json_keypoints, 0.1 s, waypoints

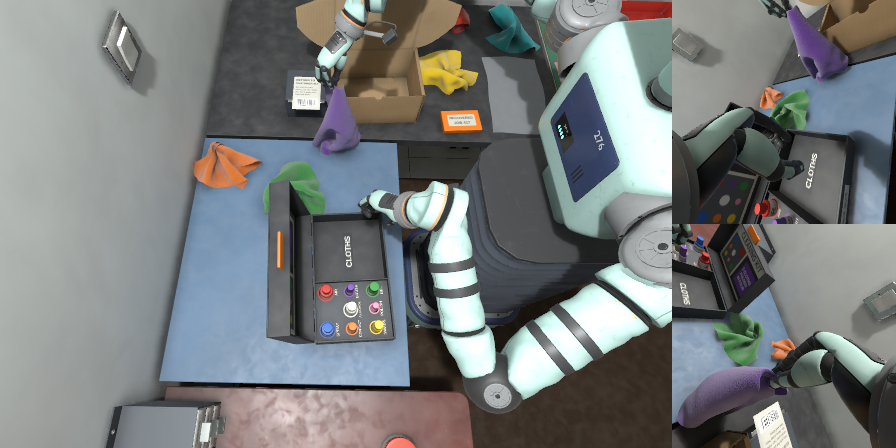R 532 -231 233, 0 0 -100, 83 55 0, 0, tips 11 30 106, 18 41 105, 3 41 106. L 431 69 173, 0 0 -100, -82 58 0, 30, tips 13 -18 104, 17 -60 105, 4 -60 106. Base. Camera 539 379 870, -2 -39 -92, -100 1 2
{"right": {"points": [532.1, -231.3, 353.2, 523.9, -236.7, 233.2, 540.5, -225.7, 233.2], "thumb": [11.2, 29.9, 106.5], "index": [17.7, 40.7, 105.0], "middle": [3.3, 40.6, 106.0]}, "left": {"points": [430.6, 69.0, 292.5, 410.4, 83.6, 172.5, 451.0, 54.9, 172.5], "thumb": [12.8, -18.0, 104.4], "index": [17.4, -60.3, 105.2], "middle": [3.6, -60.4, 105.5]}, "base": [0.0, 0.0, 0.000]}

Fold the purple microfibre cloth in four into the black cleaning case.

{"right": {"points": [513.3, -212.6, 334.8, 505.3, -217.7, 214.8, 522.3, -207.1, 214.9], "thumb": [16.2, 66.3, 89.9], "index": [15.6, 22.2, 95.7], "middle": [4.5, 29.0, 99.1]}, "left": {"points": [430.5, 69.8, 292.3, 410.5, 84.2, 172.3, 450.9, 55.8, 172.3], "thumb": [12.9, -17.9, 104.4], "index": [18.3, -60.4, 105.3]}, "base": [0.1, 0.3, 0.000]}
